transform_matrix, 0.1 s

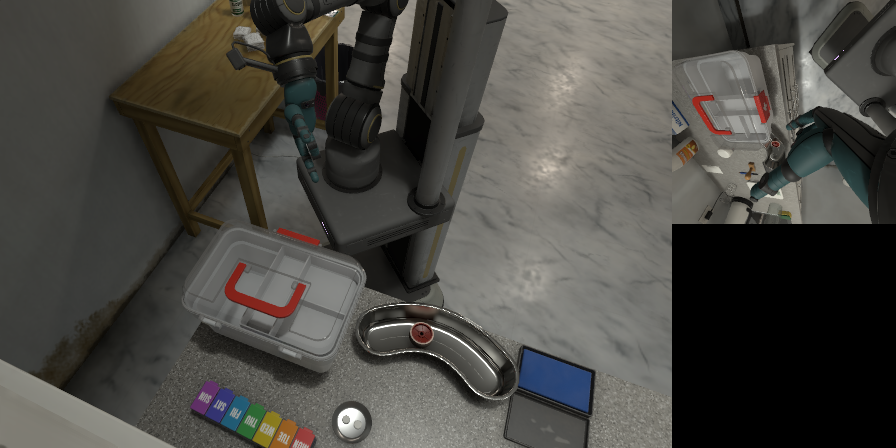R 244 257 233, 12 98 -15, -12 -13 -98, 61, tips 13 -11 103, 13 89 104, 6 37 62. Camera 381 700 699, -22 -55 -80, -92 38 -1
matrix: 0.985 -0.125 0.122 0.244 -0.138 -0.131 0.982 0.257 -0.107 -0.983 -0.146 0.233; gripper: 0.061; thumb: 0.013 -0.011 0.103; index: 0.013 0.089 0.104; middle: 0.006 0.037 0.062

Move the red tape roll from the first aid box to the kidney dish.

matrix: 0.985 -0.125 0.119 0.243 -0.135 -0.128 0.983 0.256 -0.107 -0.984 -0.143 0.239; index: 0.013 0.088 0.104
